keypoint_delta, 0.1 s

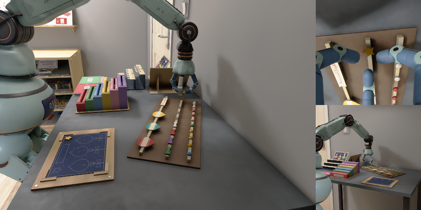R 110 291 792, 0 100 0, 68 0 -74, 28, tips 0 -22 133, 19 11 132, -19 11 132. Base. Camera 336, 1 40 92, 100 -2 0

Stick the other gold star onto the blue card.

R501516500498500504504500497t500500501i499500500m501500500 B500500500
